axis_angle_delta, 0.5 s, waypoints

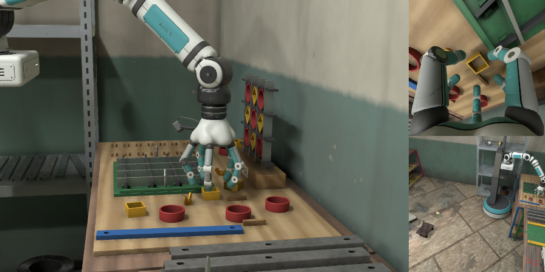R 625 -358 59, 0 0 -100, 100 -5 0, 76, tips 0 -46 147, 44 -14 146, 27 37 147, -27 37 146, -44 -14 146. Base. Camera 400 -1490 414, 17 96 -21, 98 -17 1

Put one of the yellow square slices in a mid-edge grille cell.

position: 0.0 0.5 -1.5; rotation: 0.93 0.16 -0.33 0.1; gripper: 5.8; thumb: 0.0 1.1 0.0; index: -1.0 0.3 0.0; middle: -0.6 -0.9 0.0; ring: 0.6 -0.8 0.0; little: 1.0 0.3 0.0
base: 0.0 0.0 0.0
